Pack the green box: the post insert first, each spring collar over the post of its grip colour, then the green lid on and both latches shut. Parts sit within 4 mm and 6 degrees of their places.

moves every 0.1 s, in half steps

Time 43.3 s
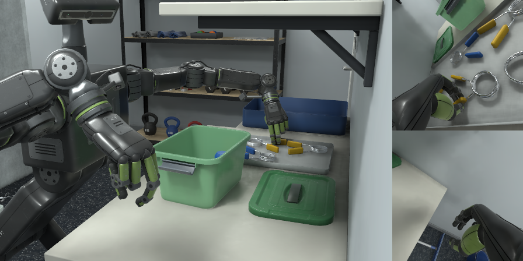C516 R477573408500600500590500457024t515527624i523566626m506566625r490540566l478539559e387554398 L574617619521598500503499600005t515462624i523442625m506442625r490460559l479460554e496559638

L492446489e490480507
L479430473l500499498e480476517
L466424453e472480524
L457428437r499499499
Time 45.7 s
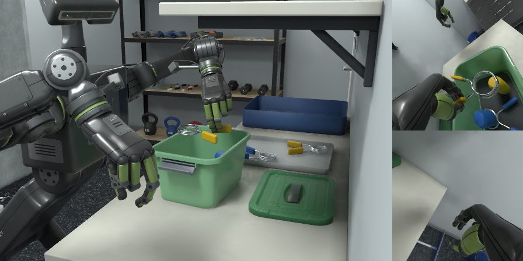C516 R477574408500600500590500457024t515527624i523566626m506566625r490540566l478539559e387554398 L514577520520598500501500600005t515462624i523442625m506442625r490458556l478459551e507533620

L481498472
hold
L498498501
hold
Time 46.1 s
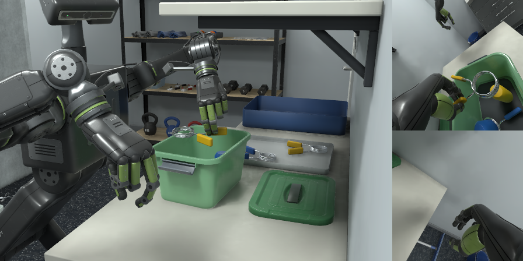C516 R477574408500600500590500457024t515527624i523566626m506566625r490540566l478539559e387554398 L512577516520598500501500600005t515462624i523442625m506442625r490458556l478459551e509531616

hold
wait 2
L501498506
hold
hold
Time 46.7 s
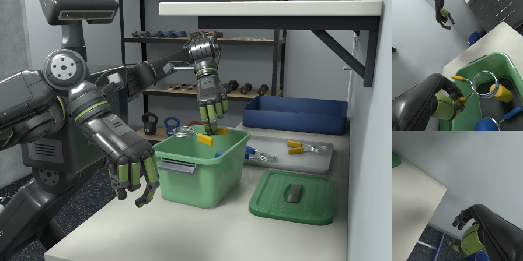C516 R477574408500600500590500457024t515527624i523566626m506566625r490540566l478539559e387554398 L512577517520598500501500600005t515462624i523442625m506442625r490458556l478459551e508532616

hold
L499518503
L501540502499498498500
L501558502
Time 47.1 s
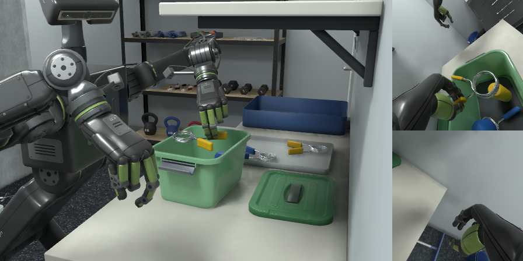C516 R477574408500600500590500457024t515527624i523566626m506566625r490540566l478539559e387554398 L512582517521598500500500600005t515462624i523442625m506442625r490458556l478459551e509534617

L501564502497498499500
L501560502e508522498
L499554503
L499550503
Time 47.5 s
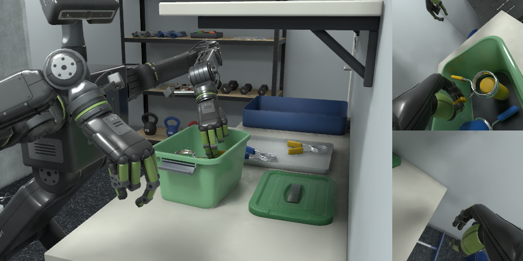C516 R477573408500600500590500457024t515527624i523566626m506566625r490540566l478539559e387554398 L512595517521598499500501600005t515462624i523442625m506442625r490458556l478459551e511539616

L499550503
L499552503
L498554501
L498552501
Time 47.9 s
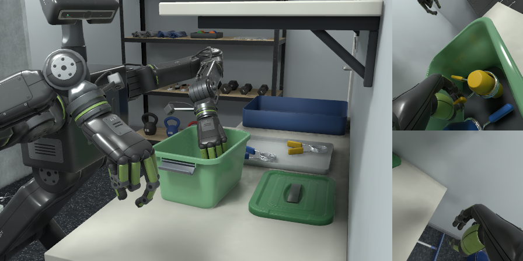C516 R477574408500600500590500457024t515527624i523566626m506566625r490540566l478539559e387554398 L512607517521598499500501600005t515462624i523442625m506442625r490458556l478459551e513545615

L498544501
L499536503e504516491
L499528503
L499514503
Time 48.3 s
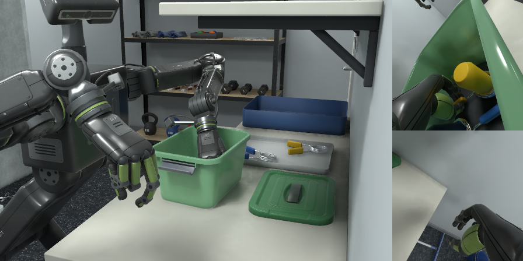C516 R477574408500600500590500457024t515527624i523566626m506566625r490540566l478539559e387554398 L512616517521598499500501600005t515462624i523442625m506442625r490458556l478459551e514550614

hold
hold
Lt502480492i499511496m500508496
L498498501t500493498i500504499m500503499
Lt500501500i500499500m500499500
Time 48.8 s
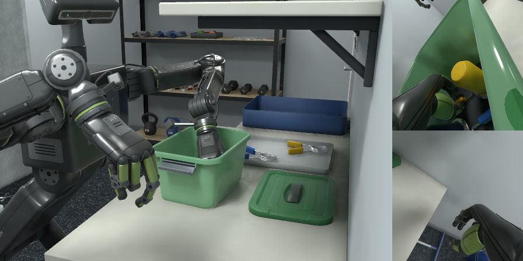C516 R477574408500600500590500457024t515527624i523566626m506566625r490540566l478539559e387554398 L512617517521598499500501600006t515463624i524442626m506441625r490458556l478459551e514550614

Lt500503500i499497500m500497500
Lt500505500i500495500m500495500
Lt500506500i500494500m500494500r500500503l500501504
L499498503i500497500m500497500r500501504l500501503
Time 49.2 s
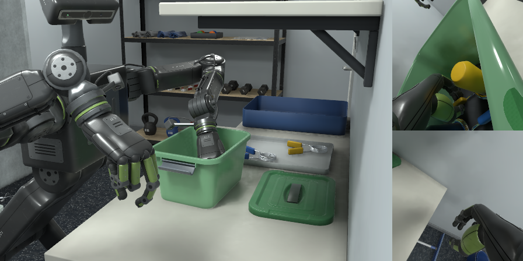C516 R477574408500600500590500457024t515527624i523566626m506566625r490540566l478539559e387554398 L512617517521598499500501600016t514468624i523437626m506436625r490458556l478459551e514550614

Lr500502507l501502506
L499496503t501501500m500501500r500501504l501500503
L499480503t501500500r500500504l500500503
L499458503r500500502l500500502
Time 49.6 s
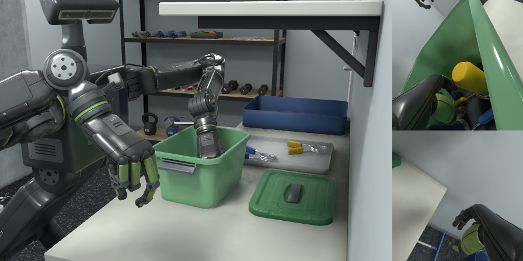C516 R477574408500600500590500457024t515527624i523566626m506566625r490540566l478539559e387554398 L512615517521598499500501600019t515470624i523436626m506436625r490459563l478460557e514549614

L498434501r500500502
L498416501r500500502
L498404501r500500502l501500501
L496398502t500502500i501498500m500498500e482446505
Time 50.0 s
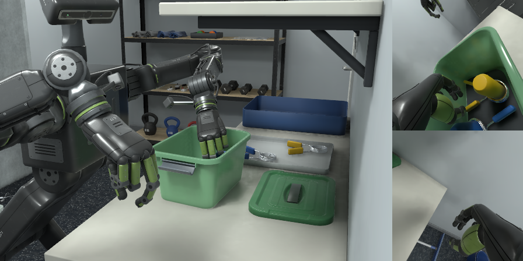C516 R477574408500600500590500457024t515527624i523566626m506566625r490540566l478539559e387554398 L512598517521598499500501600019t515470624i523436626m506436625r490459565l478460558e512541616

L490398503502506504500r500501501e481448503
L479408502504514507500t500506500i500494500m500494500l500501501
L461442503505526513500t500508500i500492500m500492500
L445476502506538520500t500505500i500495500m500495500
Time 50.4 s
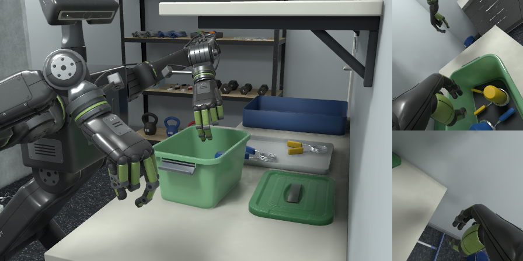C516 R477574408500600500590500457024t515527624i523566626m506566625r490540566l478539559e387554398 L507580517516599499510499599030t515476624i524431626m506431625r490460566l479461559e509533616

L442496501509542520500t500511500i500489500m500490501
L446500501509538518500t500504500i500496500m500496500
L458502502507530512500t500510500i500491500m500491500
L471504502505520509500t500506500
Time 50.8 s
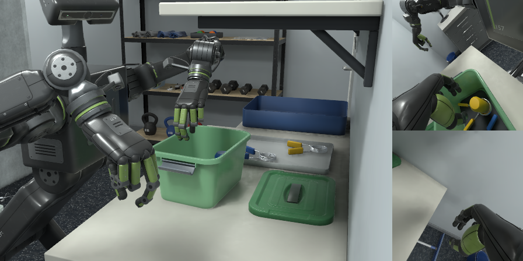C516 R477574408500600500590500457024t515527624i523566626m506566625r490540566l478539559e387554398 L495580517504600502538497593046t515484625i524423626m506423625r490460566l478461560e512535611

L486502503
Lm500498500
hold
hold
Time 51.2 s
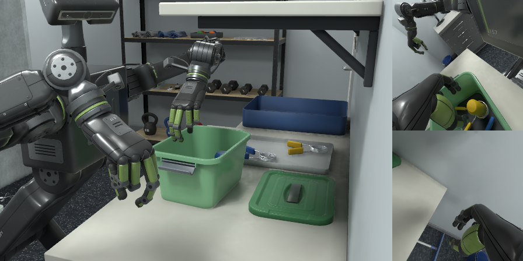C516 R477574408500600500590500457024t515527624i523566626m506566625r490540566l478539559e387554398 L494580517502600503541496591056t515489625i524418626m506418625r490460566l478461560e513536610

L499518503e500502504
L500536504498500501500e501510502
L500544504
L500546504
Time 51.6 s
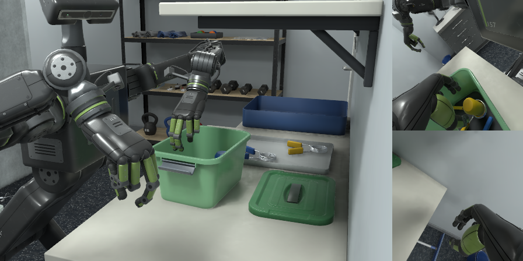C516 R477574408500600500590500457024t515527624i523566626m506566625r490540566l478539559e387554398 L494588517501600503541497591056t515489625i524418626m506418625r490460566l478461560e513538611

L499548503
L501548502500500500500
L499544503
L499536503
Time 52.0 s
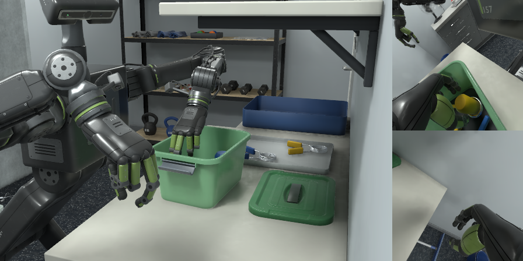C516 R477574408500600500590500457024t515527624i523566626m506566625r490540566l478539559e387554398 L494598517501600503542497591056t515489625i524418626m506418625r490460566l478461560e515543611

L499518503
hold
hold
Lt500494500i500506500m500506500
Lt500487500i500512500m500512500
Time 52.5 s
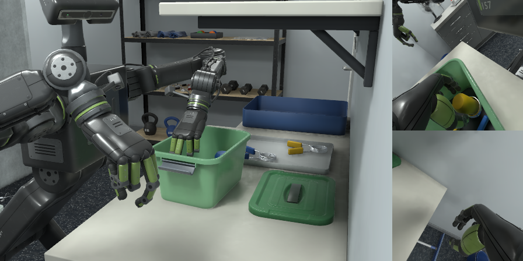C516 R477574408500600500590500457024t515527624i523566626m506566625r490540566l478539559e387554398 L494600517501600503541497591054t515488625i524419626m506419625r490460566l478461560e515544611

Li500512500m500512500
Lt500489500i500513500m500512500
Lt500498499i499502499m500501499
Lt501490498i499504498m500503498r500499498l501499498
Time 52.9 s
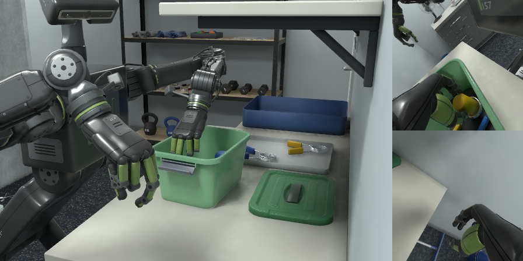C516 R477574408500600500590500457024t515527624i523566626m506566625r490540566l478539559e387554398 L494599517501600503541497591039t515482625i525429626m506428626r490460566l478461560e515544611

Lt501483496i498506498m500505497r500500497
Lt502482496i499508498m500507498l501499497
Lt501482496i499510498m500509498r500500497
Lr500500497l500500498
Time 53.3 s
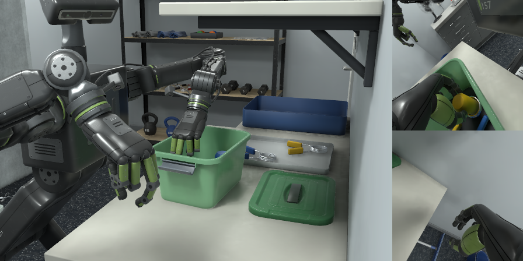C516 R477574408500600500590500457024t515527624i523566626m506566625r490540566l478539559e387554398 L494600517501600503541497591038t515480624i524428625m506427625r490460563l479460557e515544611

Lr500500497l500500498
Lr500500497l500500498
hold
Lr500499497l500499498
hold
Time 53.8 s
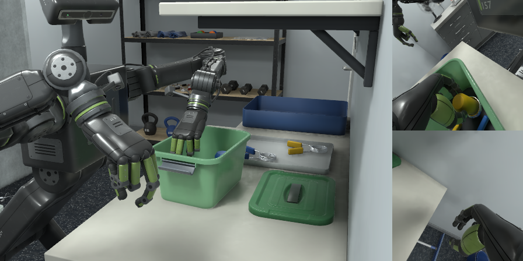C516 R477574408500600500590500457024t515527624i523566626m506566625r490540566l478539559e387554398 L494600517501600503541497591038t515480624i524428625m506427625r490460559l479460554e515544611

hold
L498498501500502500500r500499498l500499498
L496498500
L494498501
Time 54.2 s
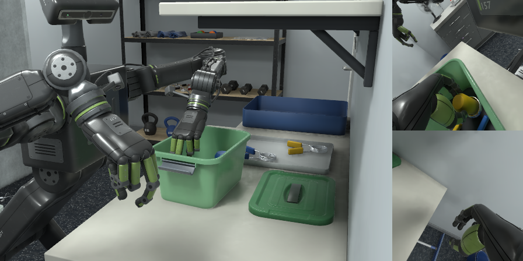C516 R477574408500600500590500457024t515527624i523566626m506566625r490540566l478539559e387554398 L493600517501600503542497591038t515480624i524428625m506427625r490458557l478459552e515544610

L492498502500502500500t501482496r499499499
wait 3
Lt501491499i499505500m500505499
Lt500501500i500501500m500501500
Lt500502500i500498500m500498500
Lt500504500i500496500m500496500
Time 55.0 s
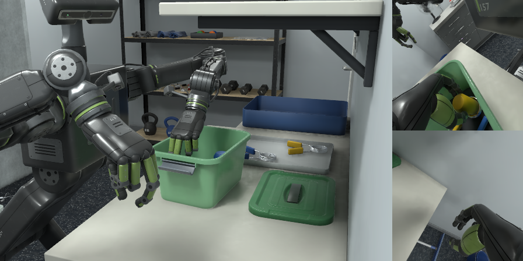C516 R477574408500600500590500457024t515527624i523566626m506566625r490540566l478539559e387554398 L493600517501600503543497590041t515482625i524427626m506427626r490458556l478458551e515544610

L499498503t500506500i500491500m500492500r500501502l500501501
Li500493500r501503503l500500503
Lt500502500m500496500r500501506l500501503
Lr500501504l501502506
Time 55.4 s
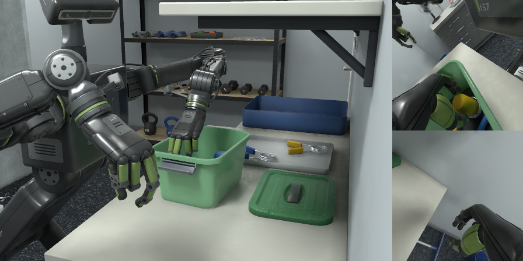C516 R477574408500600500590500457024t515527624i523566626m506566625r490540566l478539559e387554398 L492599517501600503543497590053t515488625i524420626m506419626r490460559l478459554e515544610

L499488503r500500503e497490504
L499468503r500500502l500500503e495480503
L499444503r500500502l500500502e493474504
L498420501r500500502e491466505
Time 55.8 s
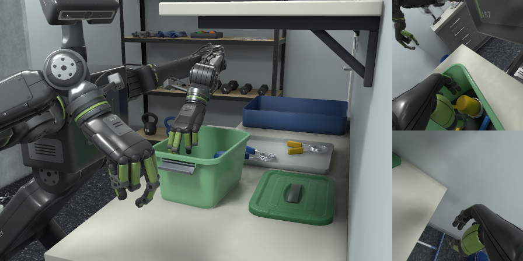C516 R477574408500600500590500457024t515527624i523566626m506566625r490540566l478539559e387554398 L493593517501600503543497590053t515487625i524419626m506419626r490460563l478460558e514540610

L509416513497492499500t500497500i499502500m500502500r500500503
L529432532496476497500t501492499i499504499m500504499r500500501l501500499
L547458550496460497500t500498500i500501500m500502500r500500502l501500501
L559482559497452495500t500493499i500504499m500505499r500500499l501500499
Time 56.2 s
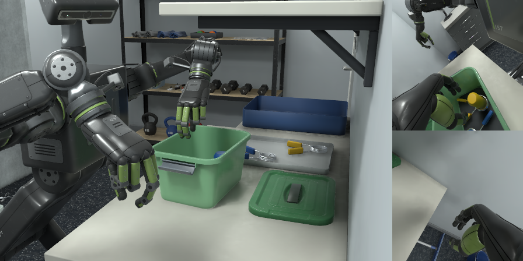C516 R477574408500600500590500457024t515527624i523566626m506566625r490540566l478539559e387554398 L499579522503600501527498596045t515482624i523422625m506422625r490460565l479461559e508536619

L564496561497448495500t499500500i500501500m500501500r500500501l500500501
L563500559496448493500t500493499i500504499m500503499r500500499l500500499e451512562
L563498559498448492500t500501500i500500501m500500501r500500501l500500501
L563498559498448492500t500495500i500502500m500503500r500500499l500500499
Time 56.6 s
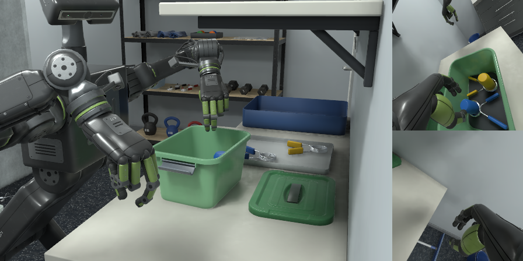C516 R477574408500600500590500457024t515527624i523566626m506566625r490540566l478539559e387554398 L513578536507600501487500599039t515478624i524425625m506424625r490460565l479461559e498540633

L561500560501450493500t500499501i500503501m500504501r500500501l500500501
L563500559501448493500t500500501i500501500m500501500
L562498558501448493500t500495499i500504499m500503499r500500499l501500500
L562498558502448492500t500499500i500502500m500501500r500499500l501500500
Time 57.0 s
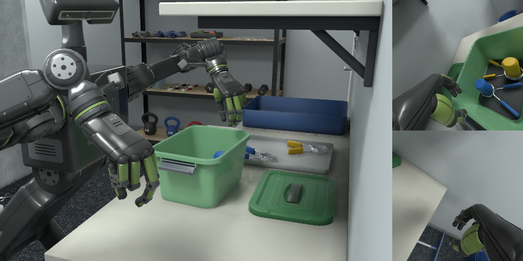C516 R477573408500600500590500457024t515527624i523566626m506566625r490540566l478539559e387554398 L527579549511599504450502587035t515477624i524427625m506427625r490460566l479461559e491544640

L562502558504450491500t500494499i500504500m500504499r500500499l500500499
L564506557504450491500t500499501m500504501r500500501l500500501
L563510555503448494500t500498500i500505500m500505500
L561514556503448494500t500497500i500502500m500501500l501500500
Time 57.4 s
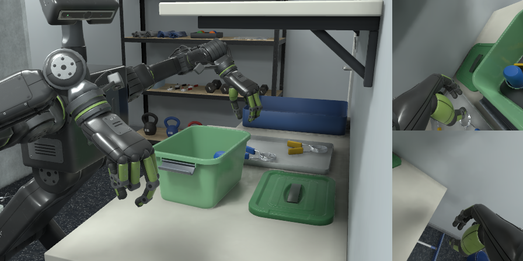C516 R477573408500600500590500457024t515527624i523566626m506566625r490540566l478539559e387554398 L541580562513599511421504561027t515473624i524431625m506432625r490460566l479461560e489547642

L561518556505448493500t500499500i500503500m500502500l501500500e506494494
L560522554508450494500t500496499m500502499r500500499l500500499
L558526550508450494500t500501500i500501500m500499500r500499500l499500500
L558532550507450496500m500501500r500499500
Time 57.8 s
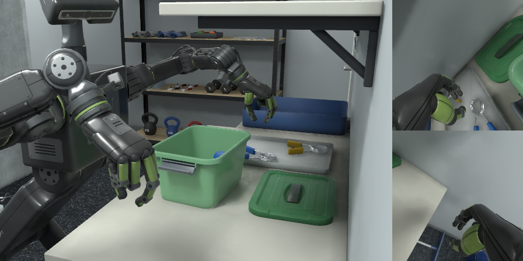C516 R477573408500600500590500457024t515527624i523566626m506566625r490540566l478539559e387554398 L554585574511597520404506526022t515471624i524434625m506434625r490460566l479461559e492546640

L560532550507450496500m500500501r500500501
L561532551507450496500l501500500
L559534552508450498500
L559534552508448498500e539494459
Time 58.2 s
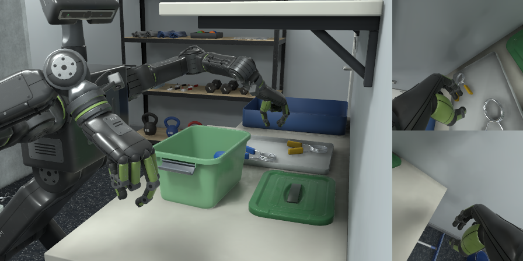C516 R477573408500600500590500457024t515527624i523566626m506566625r490540566l478539559e387554398 L567592586503596528401507488024t515472624i524434625m506434626r490460566l479461559e499546634

L560532550508450498500e538492457
L561530551508450498500e542498451
L559532552507450501500e543504445
L558532550507450501500e546510437
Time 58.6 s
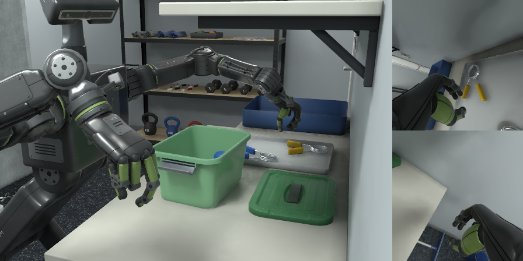C516 R477573408500600500590500457024t515527624i523566626m506566625r490540566l478539559e387554398 L580600598491594533413509452024t515472624i524434625m506434626r490460566l479461559e508545624

L558532550508452502500e547514427
L554530546506456503500
L545522537505464502500
L531516529504474500500
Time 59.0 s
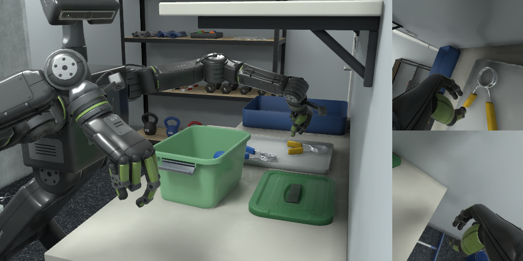C516 R477574408500600500590500457024t515527624i523566626m506566625r490540566l478539559e387554398 L591606608478592533433510426024t515472624i524434625m506434626r490460566l479461559e517549608

L518510517502484499500
hold
hold
L498498501
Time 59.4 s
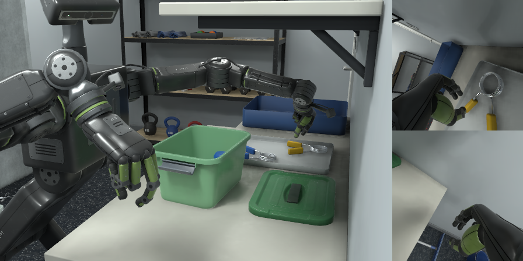C516 R477573408500600500590500457024t515527624i523566626m506566625r490540566l478539559e387554398 L594608611476592532439511422024t515472624i524434625m506434626r490460566l479461559e519551603

L498498501500500500500
hold
hold
hold
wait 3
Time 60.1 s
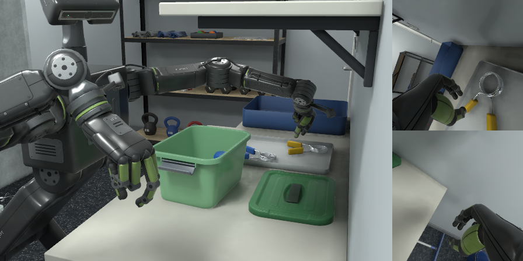C516 R477574408500600500590500457024t515527624i523566626m506566625r490540566l478539559e387554398 L594608611476592532439511422024t515472624i524434625m506434626r490460566l479461559e519552603

L498510501
L498522501
L496532502
L496534502
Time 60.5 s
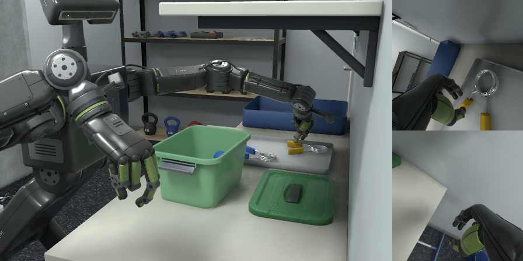C516 R477574408500600500590500457024t515527624i523566626m506566625r490540566l478539559e387554398 L594614611476592532439511422024t515472624i524434625m506434626r490460566l479461559e519554603

L496532502
L498524501
L498512501
hold
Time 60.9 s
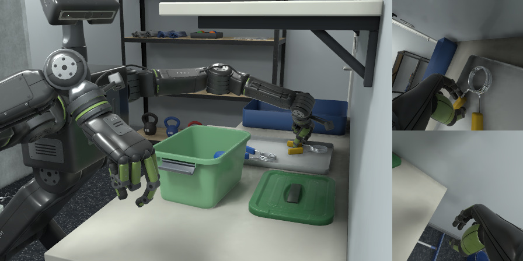C516 R477574408500600500590500457024t515527624i523566626m506566625r490540566l478539559e387554398 L593618611476592532439511422024t515472624i524434625m506434626r490460566l479461559e520557602

hold
Lt500496500i500505500m500506500
L498498501
Lt500496500i500505500m500506499
Lt500497500i500505500m500506499
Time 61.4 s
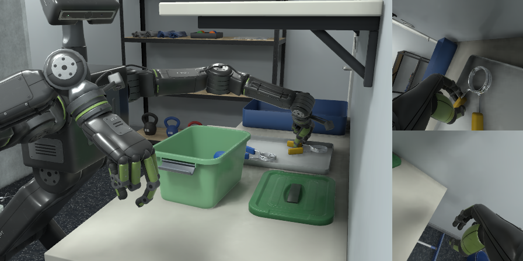C516 R477574408500600500590500457024t515527624i523566626m506566625r490540566l478539559e387554398 L593618611476592532439511422014t515469624i524439625m506440625r490460566l479461559e520557602

Lt500497500i500505500m500506500
Lt500497500i500505500
Lt500496500i500505500m500502500
Lt500499500i500501500
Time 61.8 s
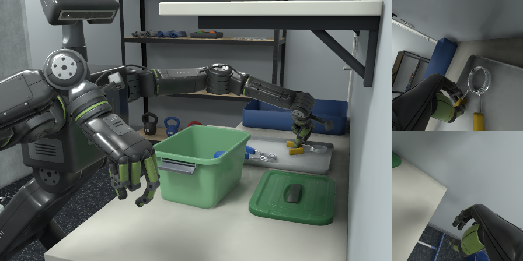C516 R477574408500600500590500457024t515527624i523566626m506566625r490540566l478539559e387554398 L593618611476592532439511422009t515467625i524443626m506444626r490460566l479461559e520557602

Lt501490497i499505498m500506497r500500498l500500499
Lt502480493i498509496m499510495r500500497l500500497
Lt503474489i497513494m499513493
Lr500500497
Lt503474489i497513494m499513493r500500497l501499498
